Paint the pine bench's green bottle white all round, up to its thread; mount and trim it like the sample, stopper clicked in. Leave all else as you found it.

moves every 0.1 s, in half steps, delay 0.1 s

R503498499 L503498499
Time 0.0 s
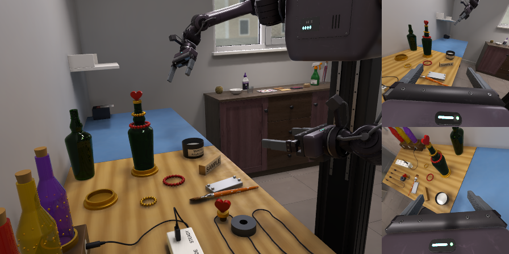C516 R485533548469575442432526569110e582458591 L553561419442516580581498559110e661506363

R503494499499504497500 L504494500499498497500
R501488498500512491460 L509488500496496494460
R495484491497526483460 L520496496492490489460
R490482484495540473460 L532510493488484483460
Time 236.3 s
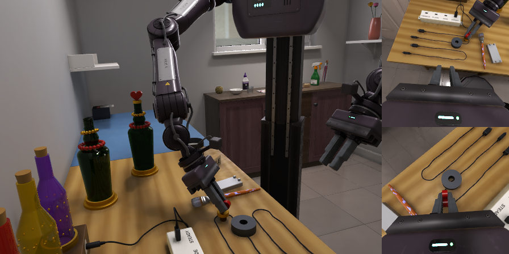C516 R517602406552582478461500408011e480493479 L574571396439577480469500595020e675471422

hold
hold
R498496504
R497498505
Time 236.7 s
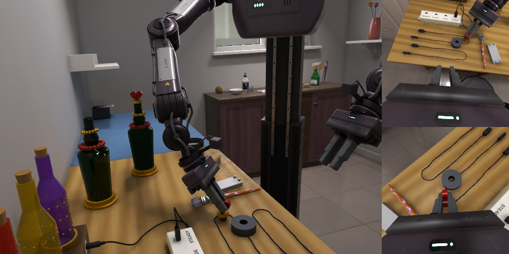C516 R517602406552582478461500408011e480493479 L574571396439577480469500595020e675471422

hold
hold
hold
R500482504
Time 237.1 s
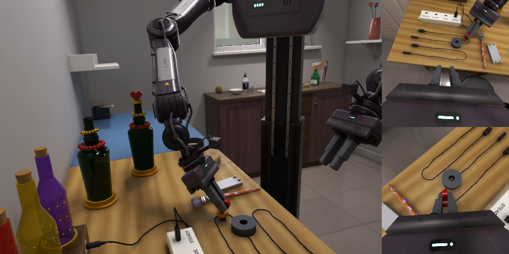C516 R517602406552582478461500408011e480492479 L574571396439577480469500595020e675471422

R498464504
R488442506502508501500
R476430513508516502500
R450428521514528504500
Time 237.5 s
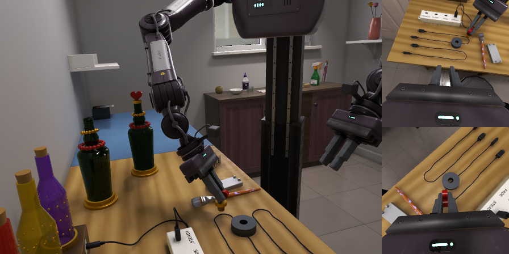C516 R515593407550583476457501410011e474489482 L574571396439577480469500595020e675471422

R428436530517540506500
R417442536519552507500
R416444537520556509500
R417446540517560510500
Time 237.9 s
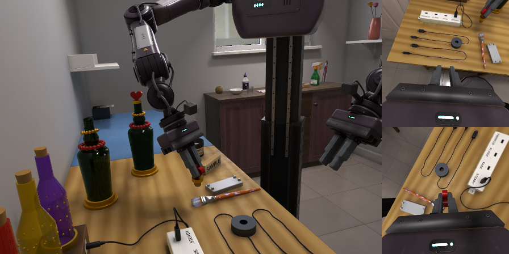C516 R499579413538589473429509430011e461480494 L574571396439577480469500595020e675471422

R420448537515562510500
R424452539511562510500
R427452538508564511500
R428450539506564510500
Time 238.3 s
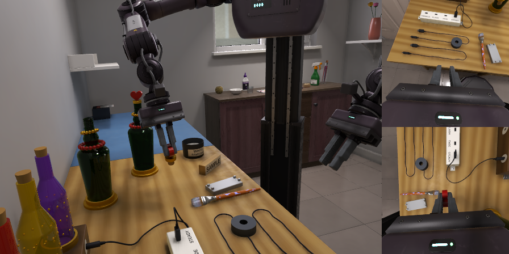C516 R482568421517594469405507471011e454474508 L574571396439577480469500595020e675471422

R430448540504564511500
R430446540499564511500
R429444542495564511500
R428440543490564513500
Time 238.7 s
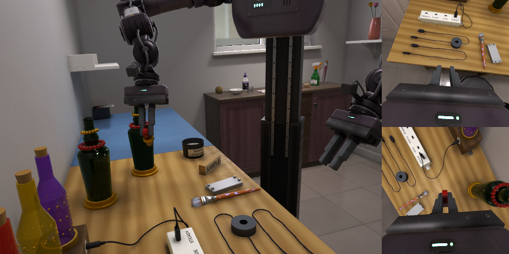C516 R466556429494594468402500519011e450468519 L574571396439577480469500595020e675471422

R428438545488562512500
R426434544485558513500
R427432543483554512500
R426436540481548511500
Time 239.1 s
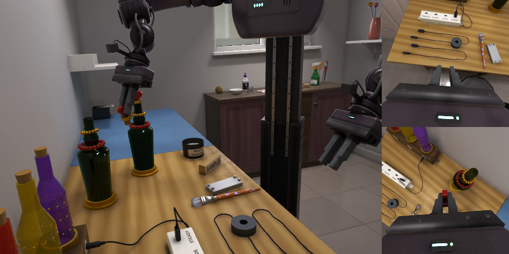C516 R450542439469589467421496561011e449463531 L574571396439577480469500595020e675471422

R429442533482540509500
R444464520488528507500
R463486504494516504500
R481496498496506503500
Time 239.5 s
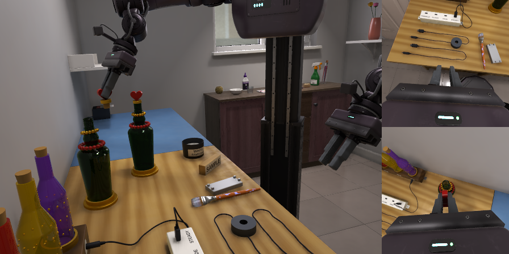C516 R436533445455583467440499580011e450460540 L574571396439577480469500595020e675471422

hold
hold
hold
hold
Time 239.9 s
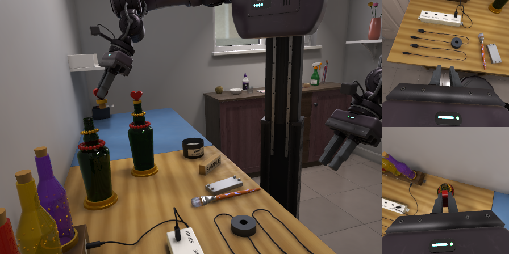C516 R434532444454582467441500581011e450460540 L574571396439577480469500595020e675471422

R501500503
R500500500
R492502494
R483502485
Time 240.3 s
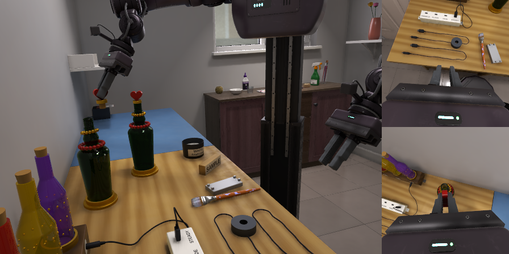C516 R434533444454582467441500581011e450460540 L574571396439577480469500595020e675471422

R469504476e496500476
R463506471e497502470
R471508477e499506475
R484510488e500506482
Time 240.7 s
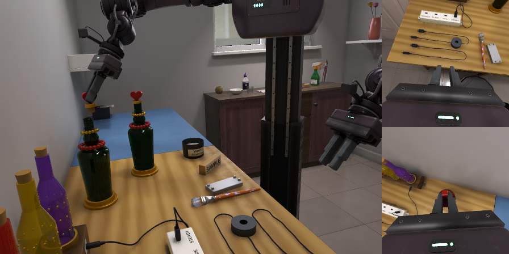C516 R427534438454583467441500581011e449460536 L574571396439577480469500595020e675471422

R494512495
R501514503
R503514504
R501510503
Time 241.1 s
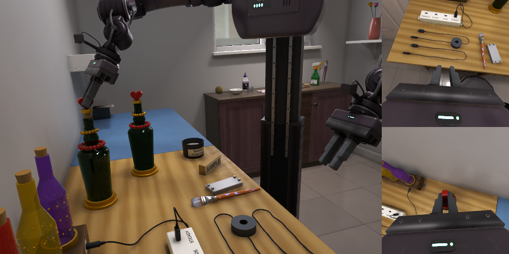C516 R425538437454582467441500581011e449461534 L574571396439577480469500595020e675471422

hold
hold
hold
hold
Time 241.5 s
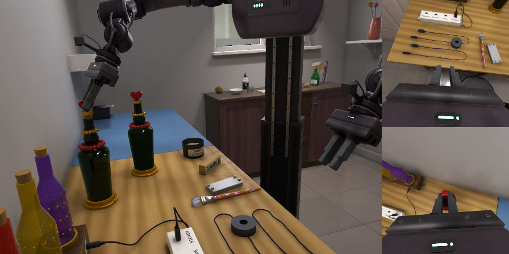C516 R425539437454582467441500581011e449461534 L574571396439577480469500595020e675471422

hold
R504498502
hold
hold
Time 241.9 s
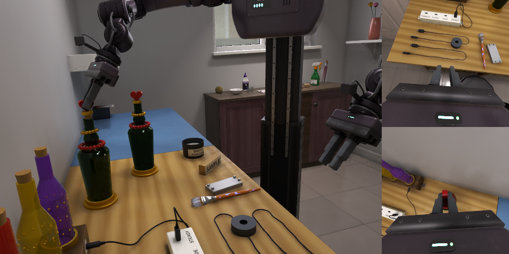C516 R425539437454582467441500581011e449461534 L574571396439577480469500595020e675471422

hold
R504502502
R504508502
R502512501
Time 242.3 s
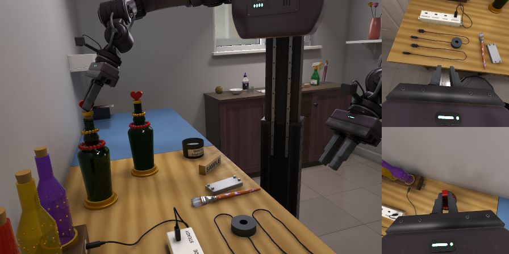C516 R426539437454582467441500581011e449462534 L574571396439577480469500595020e675471422

R502516501
R502516501
R503520504
R503524504
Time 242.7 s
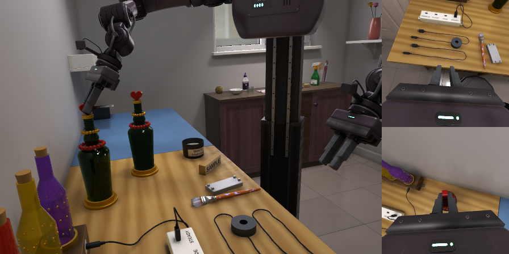C516 R425541437453582466441500581011e449462533 L574571396439577480469500595020e675471422

R502528505
hold
hold
R502518505
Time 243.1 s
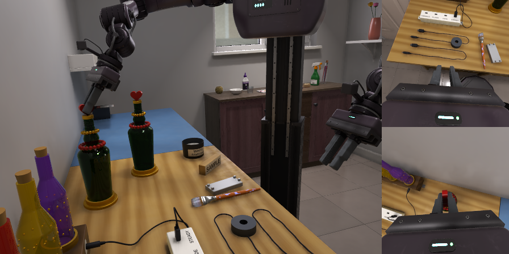C516 R426541437453581466441500581011e449463533 L574571396439577480469500595020e675471422

R502506505
R502498505
R502490505501500498500
R502484505
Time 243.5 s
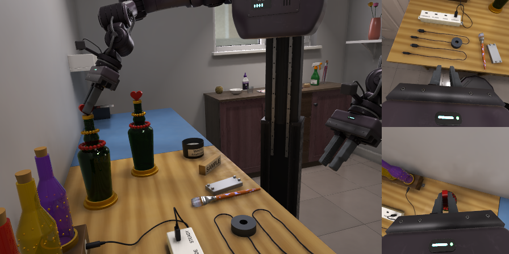C516 R425541437454583467441500581011e449463533 L574572396439577480469500595020e675471422

R503480504
hold
hold
hold
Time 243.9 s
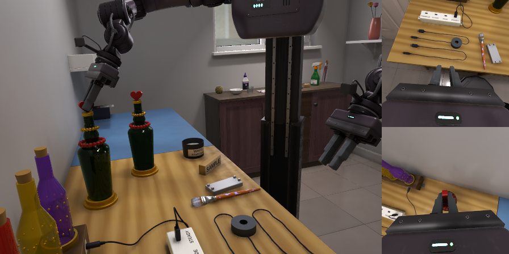C516 R425539437454583467441500581011e449462534 L574571396439577480469501595020e675471422

hold
hold
R504494502
hold
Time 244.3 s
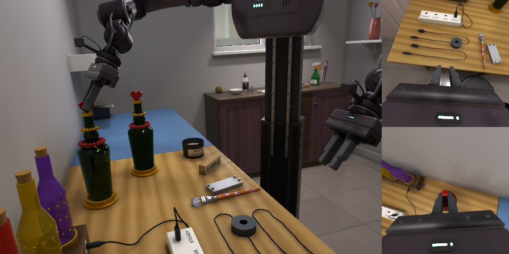C516 R425540437454583467441500581011e449462533 L574571396439577480469500595020e675471422

hold
hold
hold
hold
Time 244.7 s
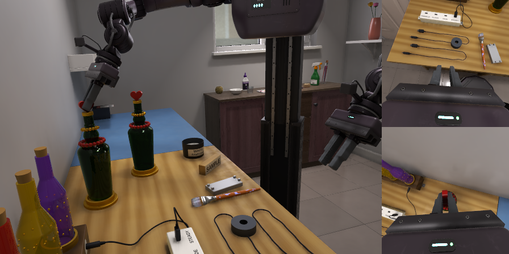C516 R425539437454583467441500581011e449462533 L574571396439577480469500595020e675471422

hold
hold
hold
R503500504
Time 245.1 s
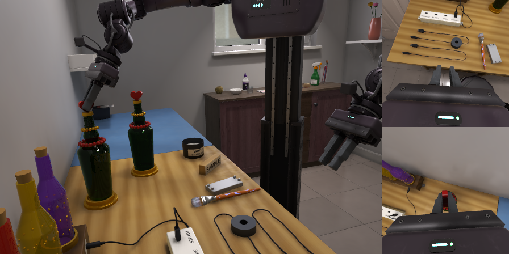C516 R425539437454583467441500581011e449462533 L574571396439577480469500595020e675471422

R503504504
R503508504
R504506502500500500524
R504502502
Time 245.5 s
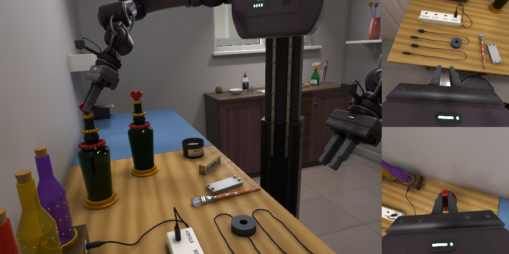C516 R425541437454583467441500581011e449462533 L574571396439577480469500595020e675471422

hold
hold
hold
hold
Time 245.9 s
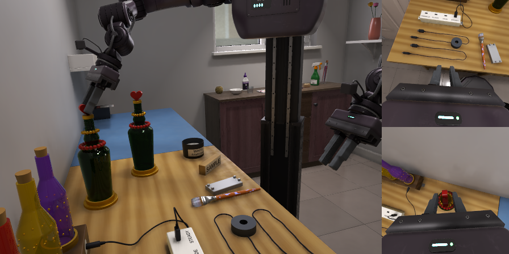C516 R426541437454582467441500581035e449462533 L574571396439577480469500595020e675471422

R503498504
R506488505
R511472510
R513454519
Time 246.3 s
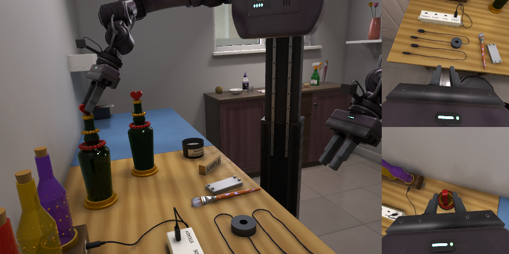C516 R426540437454583467441500581035e449462534 L574571396439577480469500595020e675471422

R508444530
R483448541
R458458546
R457472539
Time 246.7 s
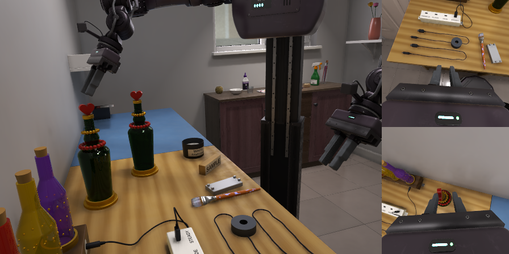C516 R423528446454582467441500581035e451458543 L574571396439577480469500595020e675471422

R470484526
R486492511
hold
hold
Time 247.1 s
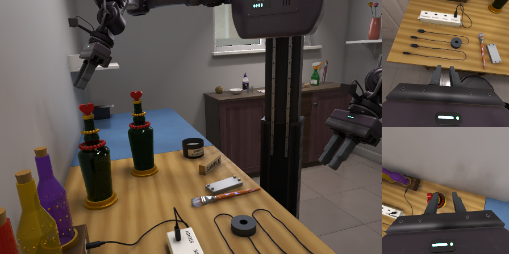C516 R419526449455583467441500581035e451456546 L574571396439577480469500595020e675471422

hold
hold
hold
hold
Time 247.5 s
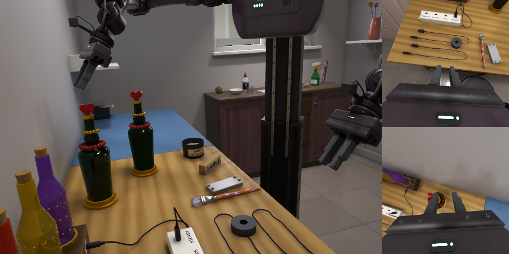C516 R419526449454583467441500581035e451456546 L574571396439577480469500595020e675471422

hold
hold
hold
hold
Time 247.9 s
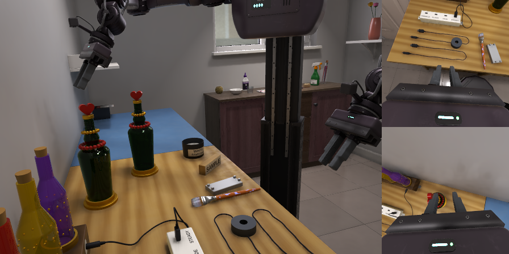C516 R419526449454583467441500581035e451457546 L574571396439577480469500595020e675471422

hold
hold
hold
hold
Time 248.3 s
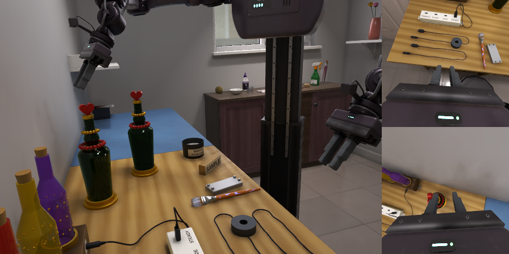C516 R419526449454583467441500581035e451457546 L574571396439577480469500595020e675471422

hold
hold
hold
hold
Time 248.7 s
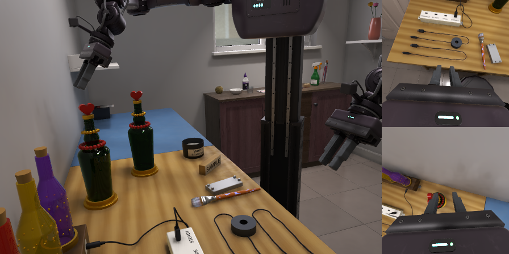C516 R419526449454583467441500581035e451457546 L574571396439577480469500595020e675471422

done
